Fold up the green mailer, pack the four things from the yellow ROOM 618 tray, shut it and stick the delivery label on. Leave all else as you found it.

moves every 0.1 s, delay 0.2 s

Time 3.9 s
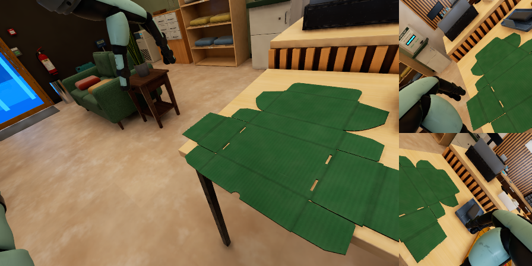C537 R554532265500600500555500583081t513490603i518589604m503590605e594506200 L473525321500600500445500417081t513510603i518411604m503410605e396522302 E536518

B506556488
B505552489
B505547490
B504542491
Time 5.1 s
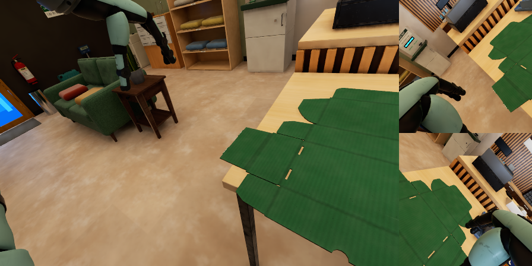C537 R554532265500600499555500583081t513490603i518589604m503590605e597506198 L474525321500600500445500417081t513510603i518411604m503410605e399522299 E536518

R500498498
hold
hold
hold
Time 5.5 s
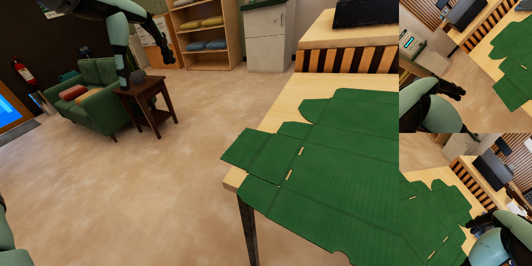C537 R554532265500600500555500583081t513490603i518589604m503590605e596506199 L473525321500600500445500417081t513510603i518411604m503410605e398522300 E536518

hold
hold
R500496498 L499495498
R499488497e497489495 L498488496e500492500
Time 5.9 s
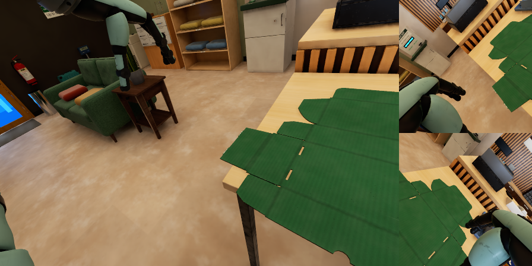C537 R554532265500600499555501583081t513490603i518589604m503590605e596506199 L473525321500600500445500417081t513510603i518411604m503410605e398522299 E536518

R498480496501500499500e494477491 L498480495501500499500e499481497
R497473495e493471490 L498473495e498474495
R498471496e493472491 L498470496e501473497
R500475499e494475493 L500475499e501474497
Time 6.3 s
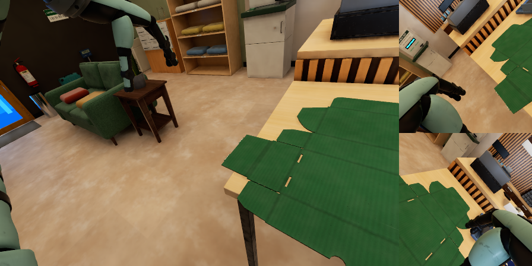C535 R556533267501600500556499583081t513490603i518589604m503590605e597508199 L475525323501600500444501417081t513510603i518411604m503410605e400525302 E536518

R502479501e496477494 L502479500e500476496
R502481500e496478494 L502480500e499477496
R500481499e496478495 L501481500e499478496
R500481499e496478495 L500480499e500478497
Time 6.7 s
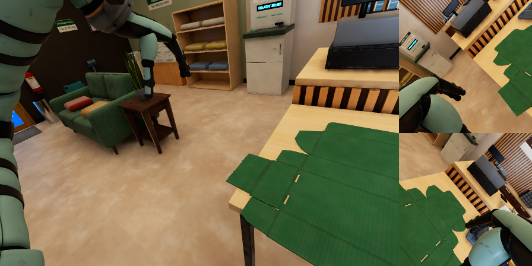C532 R561536274501600500557500582081t513490603i518589604m503590605e598510201 L481529331501600500443501418081t513510603i518411604m503410605e406527309 E536518

R501482500e496478496 L500481499e500478497
R501485501e497480497 L502485501500500501500e500479497
R502491501500500501500e498484498 L502491502e500483498
R502498501 L502497501e501494501
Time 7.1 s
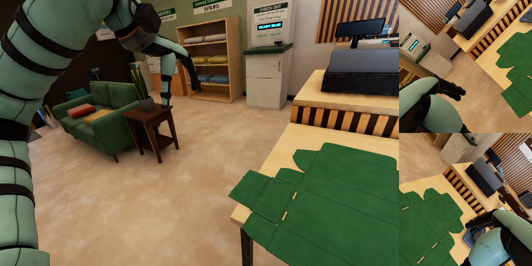C530 R566541281501600500558499582081t513490603i518589604m503590605e600512205 L487534338501600500443501418081t513510603i518411604m503410605e410530315 E536518

L501500500500500500500
hold
R500497499500500500500
hold
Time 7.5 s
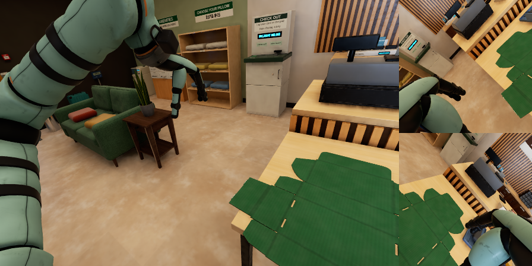C529 R568545284500600500558500582081t513490603i518589604m503590605e601513206 L489538342500600500442500418081t513510603i518411604m503410605e412531317 E536518

E496502
L500497497 E477512
E446526
E413542
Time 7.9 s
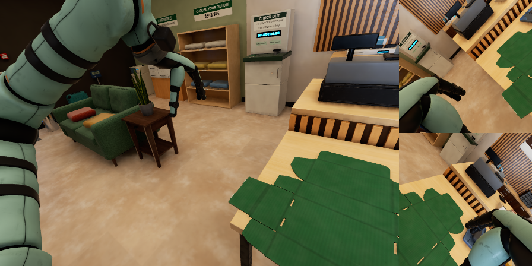C529 R568545284500600500557501582081t513490603i518589604m503590605e602513207 L488538341500600500443500418081t513510603i518411604m503410605e410531316 E535519

E389554
E380559
E388555
R501498498 E413542
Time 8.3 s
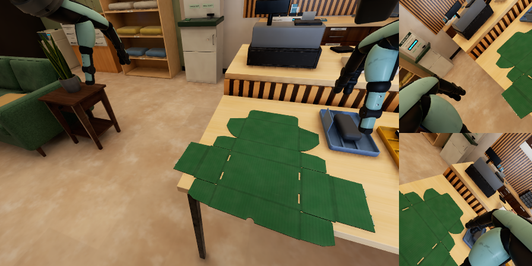C542 R543540306500600499524501597081t513490603i518589604m503590605e602508246 L449533330500600500477500403081t513510603i518411604m503410605e385526278 E514529

E448525
R501498499
hold
hold
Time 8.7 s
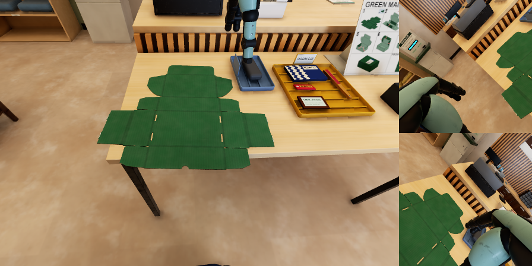C552 R513536317500600500488501599081t513490603i518589604m503590605e589504282 L416529307500600500512500401081t513510603i518411604m503410605e374522237 E492539

hold
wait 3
R499500498499500501500
R496502496497499503500
R492505494494499507500
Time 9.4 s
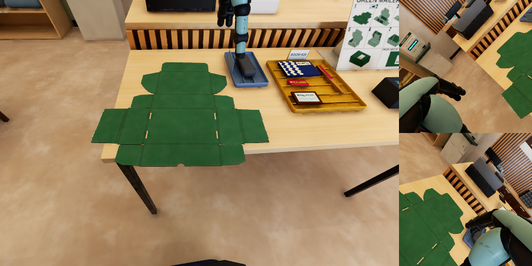C553 R512537317500600499487501599081t513490603i518589604m503590605e589504283 L415529307500600500513500401081t513510603i518411604m503410605e374522236 E492539

R487507491490499511500e501509507
R483509488486498514500e501511508
R478508483482499518500e503515510
R475506480478500522500e504520512
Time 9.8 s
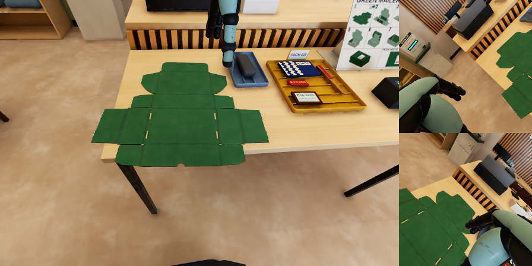C553 R506540313485598484484513598081t513490603i518589604m503590605e589508286 L415529307500600500513500401081t513510603i518411604m503410605e374522236 E492539

R473501478473502526500e505523512
R472494477468504530500e507527512
R473484478463506532500e508530512
R476472482457509534500e507533512
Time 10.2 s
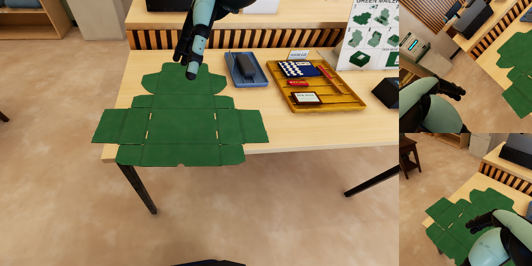C553 R492540303451572451476543587081t513490603i518589604m503590605e591517290 L415529307500600500513500401081t513510603i518411604m503410605e374522236 E492539

R482461491451512536500e510537510
R491452504445515536500e512541508
R502448522439517536500e511542506
R516449541434517536500e514544502
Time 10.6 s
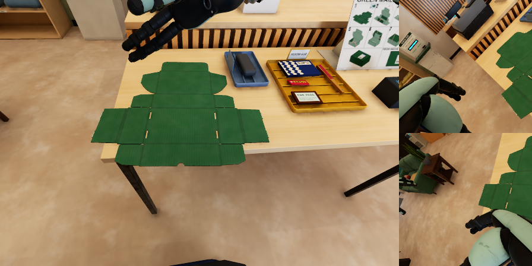C553 R483525298423506436460573555081t513490603i518589604m503590605e594527293 L415529306500600500513500401081t513510603i518411604m503410605e375522235 E492539

R531458560429518536500e514546499
R546474577426518535500e515546495
R558496587424517536500e516546491
R568521589423516536500
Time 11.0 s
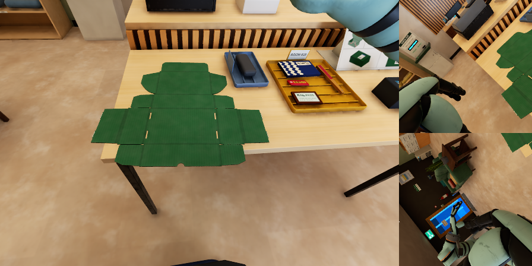C553 R492503321433426498426567493081t513490603i518589604m503590605e600544294 L415529306500600500513500401081t513510603i518411604m503410605e374522235 E492539

R573548585422516537500
R571568574424517537500
R559579558429518536500
R544579541437520533500
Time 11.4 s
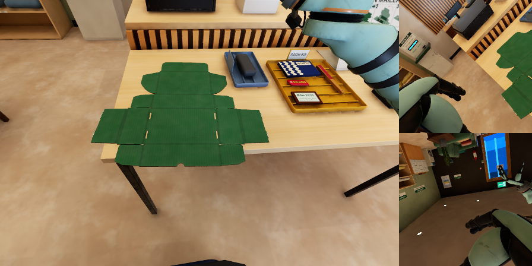C553 R527522366487470595403483481081t513490603i518589604m503590605e608566287 L415529306500600500513500401081t513510603i518411604m503410605e374522235 E492539

R532576526445521529500
R524574513450521526500
R520571503454521523500e485521503
R517565494458521520500e485520502
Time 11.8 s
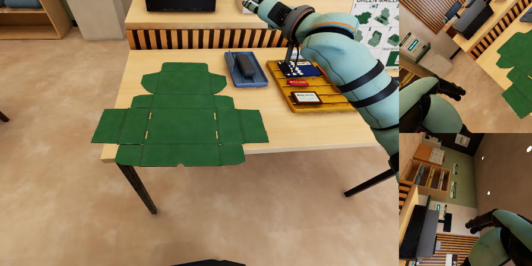C553 R544560379509553584424449540081t513490603i518589604m503590605e604579286 L415529306500600500513500401081t513510603i518411604m503410605e374522235 E492539

R514559486462520517500e485519502
R511552482466519513500e486518501
R508545481470517510500e487515501
R507538481474515508500e488513501
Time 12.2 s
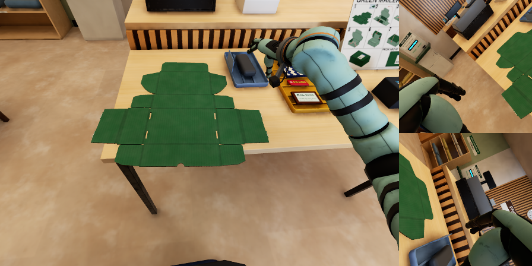C553 R549585374508589544451465580081t513490603i518589604m503590605e600585286 L415529306500600500513500401081t513510603i518411604m503410605e374522235 E492539

R506531482478513505500e489511500
R505523484483511503500e491509500
R504517486487509502500e492507500
R503512489490506501500e494505501
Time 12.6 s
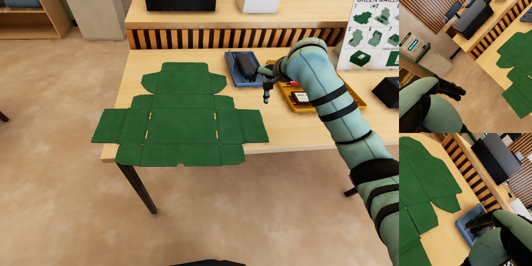C553 R552603364503600505475496597081t513490603i518589604m503590605e595593285 L415529306500600500513500401081t513510603i518411604m503410605e374522235 E492539

R502507493494504501500e496502501
R501503497497502500500e497501501
hold
hold
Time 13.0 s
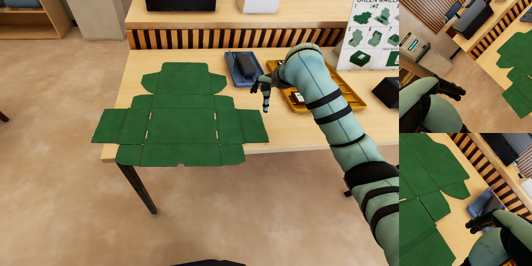C553 R553607361501600494481506598081t513490603i518589604m503590605e594594285 L415529306500600500513500401081t513510603i518411604m503410605e374522235 E492539

hold
hold
hold
R501496498
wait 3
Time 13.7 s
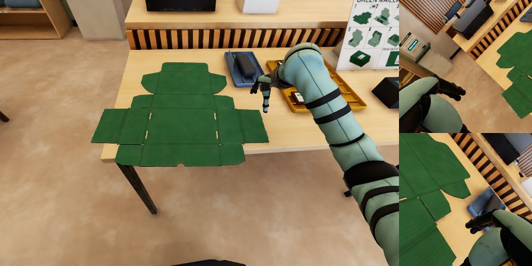C553 R553607361501600494481506598081t513490603i518589604m503590605e594594285 L415529306500600500513500401081t513510603i518411604m503410605e374522235 E492539

L501499501
L503501509501502501500
L506506524501505503500
R500499499 L510514541502508504500e508516539
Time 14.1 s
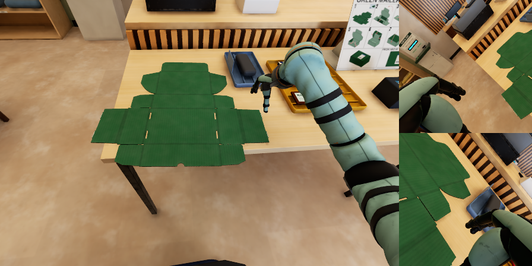C553 R553607361501600494481506598081t513490603i518589604m503590605e594594285 L415529307500600500513500401081t513510603i518411604m503410605e374522236 E492539

L515526555503511504500e512528551
Re499501500 L518541565503512503500e517540556
L519557567502511501500e522554556
L518573563501510499500e525569548
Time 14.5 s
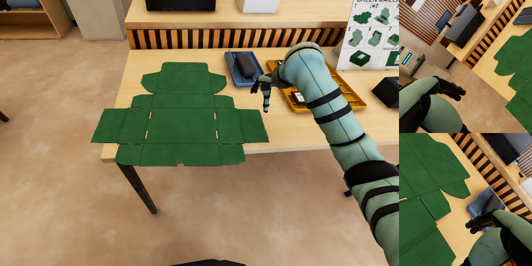C553 R553607361502600494481506598081t513490603i518589604m503590605e594594285 L420538328495600503499503400081t513510603i518411604m503410605e378528251 E492539

L514587553500507498500e528578537
L510595540498504498500e530580524
L508595526496503498500e531575512
L506585513496501499500e528562503
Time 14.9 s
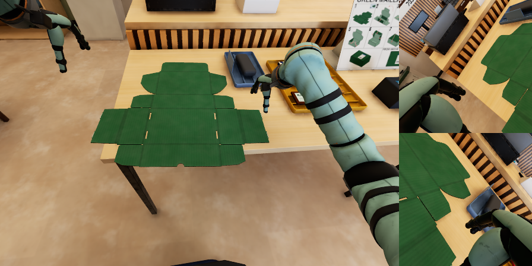C553 R553607360501600494481506598081t513490603i518589604m503590605e594594285 L427572354497600501486501401081t513510603i518411604m503410605e389555271 E492539

L504565503497500500500e521545498
L503538498498500500500e514527498
L501514498
L500502499
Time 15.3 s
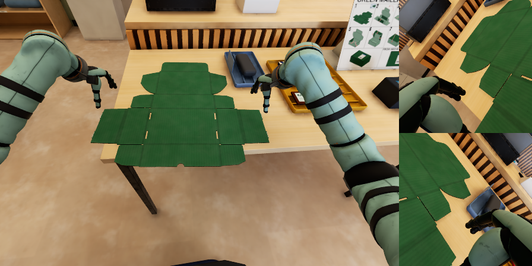C553 R553607360501600494481506598081t513490603i518589604m503590605e594594285 L430605359499600494484494401081t513510603i518411604m503410605e400582273 E492539

hold
hold
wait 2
L500497498
L500496497
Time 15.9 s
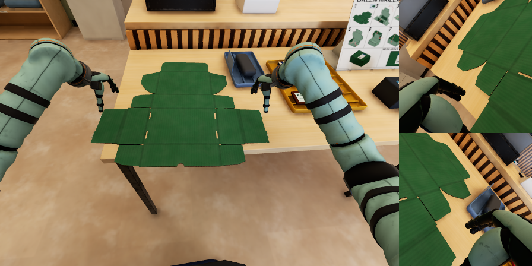C553 R553607361501600494481506598081t513490603i518589604m503590605e594594285 L430607359499600494484494401081t513510603i518411604m503410605e401585273 E492539

hold
hold
R500514505 L500514505
R500530510 L500530510
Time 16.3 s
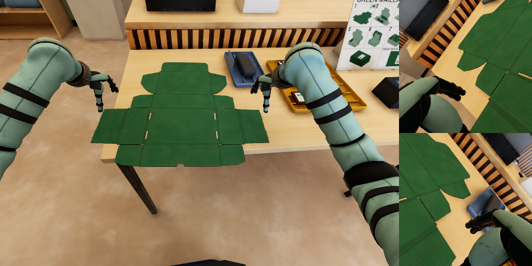C553 R553607361501600494481506598081t513490603i518589604m503590605e594594285 L430607358499600494484494401081t513510603i518411604m503410605e401584273 E492539

R499537508 L499537508
R500535503 L500536503
R500527499 L500528499
R500517497 L500517497
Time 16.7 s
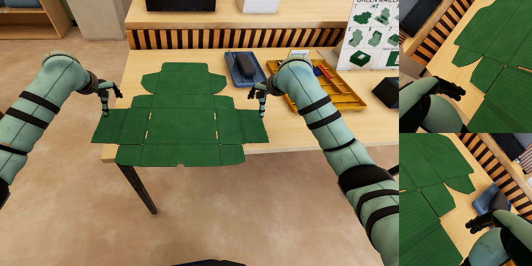C553 R553620364501600494481507598081t513490603i518589604m503590605e591599282 L430620362499600494484494401081t513510603i518411604m503410605e404590272 E492539

R500508491 L500508491
R500502486 L500502485
R500501483499499500500 L500501478499499500500
R500501482499497500500m500495501 L501501472499497500500m500505501
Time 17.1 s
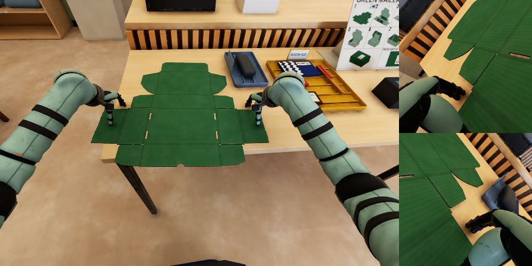C553 R553627362501600495481505598081t513490603i518589604m503593604e592602279 L430627360499600495484495401081t513510603i518411604m503407604e403593269 E492539

R501501480499497500500 L501501468499497500500
R502501479498497500500m501493502 L502501467498497500500m501506502
R501500480498497500500m501493502 L502501468498497500500m501506502
R501501481498497500500m501492502 L501501469498497500500m501507502
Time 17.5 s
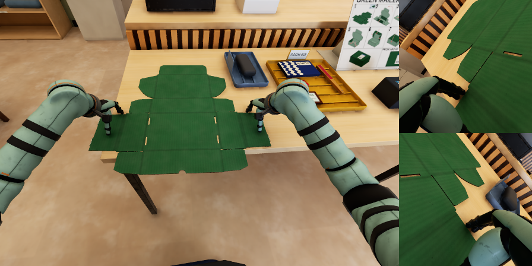C553 R553627355501600496478504597081t513490603i518590604m503593604e597604274 L430627348499600496488496401081t513510603i518410604m503408604e396598260 E492539

R502501484 L501501477i500501501
R501501488m500492502 L501501486
Ri500499501 L501501493i500502501m500507501
hold
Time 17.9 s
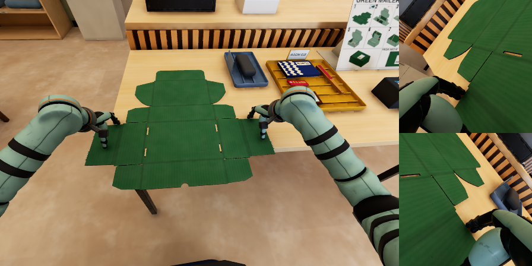C553 R554627348501600496475504597081t513490603i518590604m504591605e600605270 L431626338499600496491496400081t513510603i518411604m504409605e392600254 E492539

Rm500492502
hold
R501499497499499500500 L501499498498501500500
R502484494500498501500 L511489500499503500500m499505501
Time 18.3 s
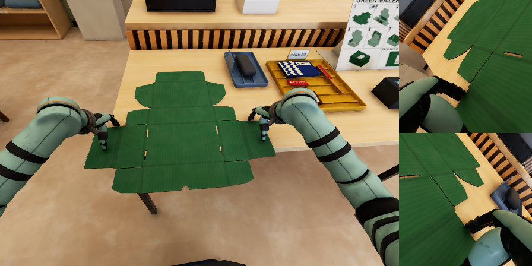C553 R554626347501600496475505597081t513490603i518588605m503591605e600605270 L431626337499600496491496401081t513510603i518411604m504410605e392600254 E492539

R504468488501498503500m501494501e510492499 L524478503500507499500
R507470471505496506500m500503499e518498481 L537479503501511499500i500499500m500498500
R510481455507493508500i500502499m500505499e525507458 L547487501501513500500m500496500
R512489448508492510500m500505499e523511444 L551492501501514500500m500496499
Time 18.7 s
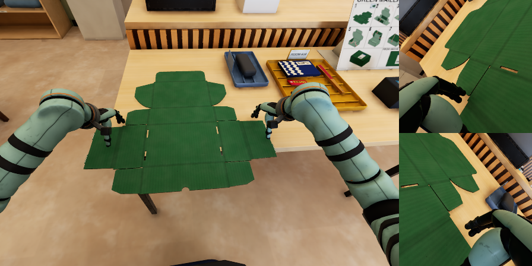C553 R555618343498600498472501596081t513490603i518587605m504583607e603603269 L439621337500600496483496401081t513511603i518412605m503415606e394598257 E492539

R512494447509492510500m500503499e517513436 L552494502502515499500
R510503448509492510500e506516428 L551494502502515499500
R509512449508492510500e494518422 L549497502502514499500
R509520451508492510500e484515418 L544508502502510499500
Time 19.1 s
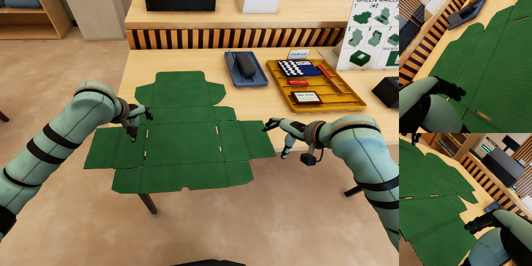C553 R559614321483598511462483591081t513489603i518586605m504589605e612608245 L461618339499600498462498408081t513510603i518412605m503411605e403598266 E492539

R508527453509492510500e477509420 L536520502501506499500
R504530456509492510500e471503427 L521523501
R499531460509492510500e468499440 L507521499501501499500
R486531467510492510500e464502456 L500512499
